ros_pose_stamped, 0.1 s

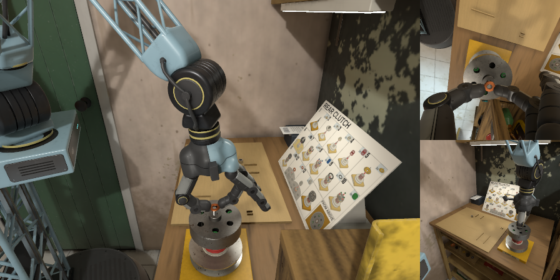R 488 -428 178, 8 -2 -100, 98 -18 8, 15, tips 0 -21 157, 30 107 170, 0 17 160, -30 105 171. Camera 329 -831 570, 31 83 -46, 93 -37 -4
pose: {position: {x: 0.4879, y: -0.4280, z: 0.1778}, orientation: {x: 0.768, y: 0.639, z: 0.025, w: 0.033}}
gripper: {position: 0.0147}
thumb: {thumb_x: 0.0000, thumb_y: -0.0211, thumb_z: 0.1570}
index: {index_x: 0.0303, index_y: 0.1073, index_z: 0.1702}
middle: {middle_x: 0.0000, middle_y: 0.0169, middle_z: 0.1604}
ring: {ring_x: -0.0303, ring_y: 0.1053, ring_z: 0.1711}

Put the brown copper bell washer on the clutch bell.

pose: {position: {x: 0.4879, y: -0.4283, z: 0.1717}, orientation: {x: 0.768, y: 0.639, z: 0.025, w: 0.033}}
gripper: {position: 0.0000}
thumb: {thumb_x: 0.0000, thumb_y: -0.0190, thumb_z: 0.1561}
index: {index_x: 0.0303, index_y: 0.1072, index_z: 0.1703}
middle: {middle_x: 0.0000, middle_y: 0.0129, middle_z: 0.1583}
